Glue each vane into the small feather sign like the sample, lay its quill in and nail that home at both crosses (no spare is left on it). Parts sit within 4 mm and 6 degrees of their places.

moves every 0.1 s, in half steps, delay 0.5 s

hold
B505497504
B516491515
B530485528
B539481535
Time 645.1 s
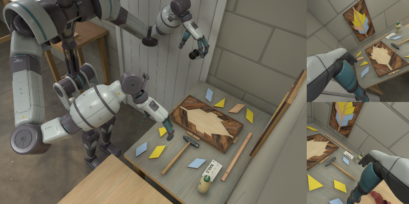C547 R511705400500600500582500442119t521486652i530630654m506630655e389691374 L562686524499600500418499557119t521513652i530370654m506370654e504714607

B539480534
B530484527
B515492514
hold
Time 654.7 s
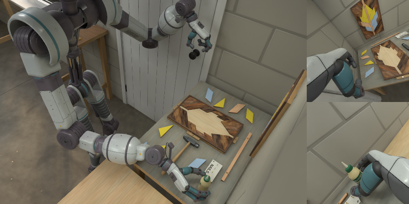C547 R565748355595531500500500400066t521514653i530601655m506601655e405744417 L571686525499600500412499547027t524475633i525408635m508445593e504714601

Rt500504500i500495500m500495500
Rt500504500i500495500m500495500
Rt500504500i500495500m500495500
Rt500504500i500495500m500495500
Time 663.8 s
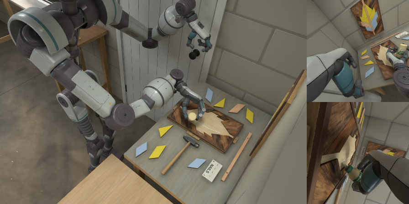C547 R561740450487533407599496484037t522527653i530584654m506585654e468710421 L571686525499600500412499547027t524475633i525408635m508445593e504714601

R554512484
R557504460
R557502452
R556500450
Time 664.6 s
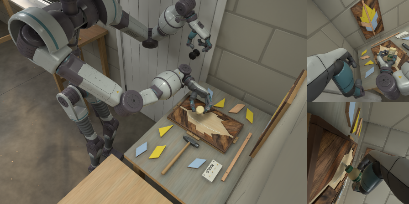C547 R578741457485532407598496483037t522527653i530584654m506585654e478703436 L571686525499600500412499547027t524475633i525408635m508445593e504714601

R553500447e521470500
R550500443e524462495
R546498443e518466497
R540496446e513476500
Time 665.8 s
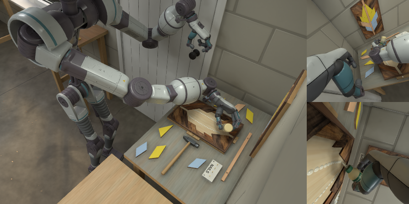C547 R606739429486533407599496484037t522527653i530584654m506585654e488688438 L571686525499600500412499547027t524475633i525408635m508445593e504714601

hold
hold
R500498500
R499498498
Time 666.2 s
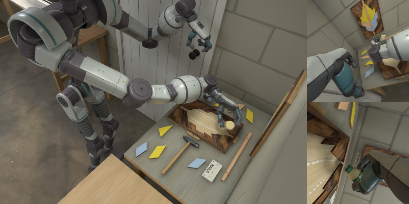C547 R606734429486533407599496484037t522527653i530584654m506585654e488687436 L571686525499600500412499547027t524475633i525408635m508445593e504714601

hold
R500498500
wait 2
R493494490503500491500
R487486479509502481500
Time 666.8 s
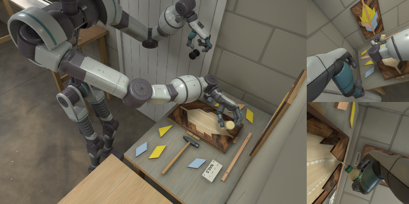C547 R606734428486533407599496484037t522527653i530584654m506585654e488687435 L571686525499600500412499547027t524475633i525408635m508445593e504714601

R482482468513504475500e481500428
R480480466516504470500e481490422
R477480463518504468500e475496422
R477480465518504468500
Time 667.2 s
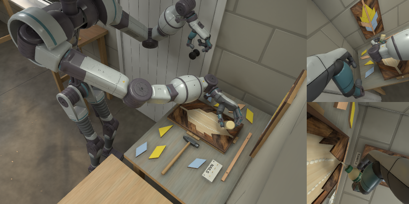C547 R606733428487534407598494484037t522527653i530584654m506585654e488687434 L571686526499600500412499547027t524475633i525408635m508445593e504714601

R478482467516504468500
R478482467516504468500
R479482465518504468500
R479482465518506468500
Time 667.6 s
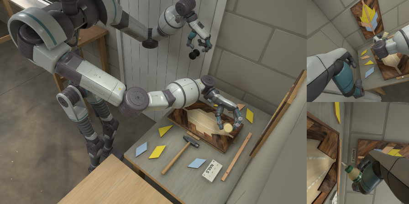C547 R602730421494547412595475480037t522527653i530584654m506585654e483687417 L571686525499600500412500547027t524475633i525408635m508445593e504714601

R478486467516506468500
R478488469516504468500e465514458
R480488468516504468500
R480488468516504468500
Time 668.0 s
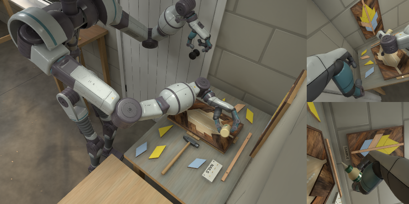C547 R598726414505559419586456473037t522527653i530584654m506585654e475691405 L571686525499600500412499547027t524475633i525408635m508445593e504714601

R478492469516504468500e455532476
R480490468516504468500
R479492471516504468500
R481492470515504466500
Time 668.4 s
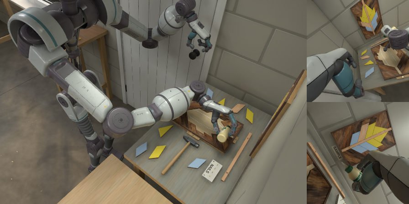C547 R594724408517566427572441464037t522527653i530584654m506585654e467695396 L571686525499600500412499547027t524475633i525408635m508445593e504714601

R481496470518504468500
R478498469518504470500
R476494461521502471500
R471496450524502474500e448514465
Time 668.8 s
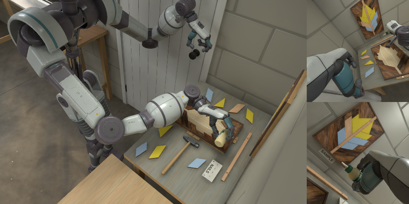C547 R591722401532569435556431454037t522527653i530584654m506585654e458701390 L571686525499600500412499547027t524475633i525408635m508445593e504714601

R468498447526502476500e445510464
R469502451528502475500e443512469
R471504452528500475500t500517497i499489497m501493498
R472508454526500476500
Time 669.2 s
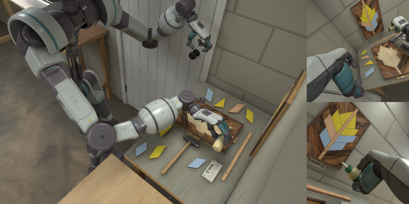C547 R587721395546569445539428442037t522527653i530584654m506585654e448706386 L571686525499600500412499547027t524475633i525408635m508445593e504714601

R472512456526502476500
R475514457526502476500e447514484
R475518457526500476500e449512484
R475522459528500475500e448516488
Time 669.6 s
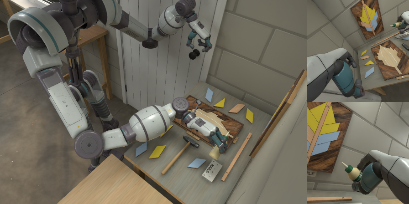C547 R581721384559570459526436428037t522527653i530584654m506585654e436708379 L571686525499600500412500547027t524475633i525408635m508445593e504714601

R476528461529502477500e450518494
R477524463526502476500e453516497
R477524463526502476500e451516498
R477530465526500476500e452518500
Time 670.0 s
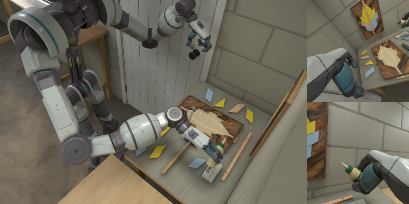C547 R576724375571565472515448416037t521527653i529583654m507585654e425712375 L571686525499600500412500547027t524475633i525408635m508445593e504714601

R478528463528500475500e454516501
R478524463528502475500e457516504
R477526463526502476500e460516506
R478530467527500477500
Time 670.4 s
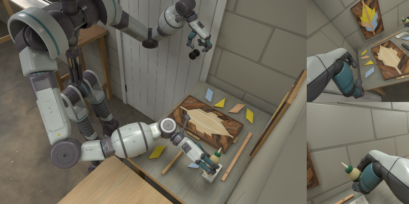C547 R572729368582556485506465406037t521527653i529583654m507585654e414715374 L571686525499600500412500547027t524475633i525408635m508445593e504714601

R483526472525500478500t502518497
R487524477520502482500e475528528
R490534486512502490500e483538542
R494540493e491540548
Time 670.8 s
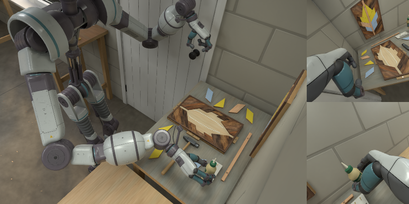C547 R568735360590542495501484401037t521527653i529583654m507585654e405719374 L571686525499600500412499547027t524475633i525408635m508445593e504714601

R498536499e498534542
R499524498499500498500t502514497i500492498m500495498e499524532
Rt500505499i500497499m500498499e501512516
R500504500t500499500i500501500m500501500
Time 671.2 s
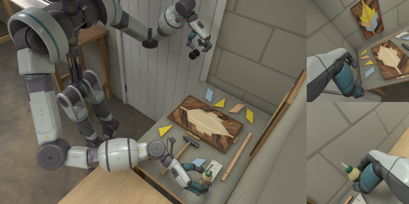C547 R565741355595531500500499400037t521527653i529583654m507585654e400724379 L571686525499600500412499547027t524475633i525408635m508445593e504714601

hold
Ri500501500m500501500
Rt501500500i500501500m500501500
Rt500498500i500503500m500503500
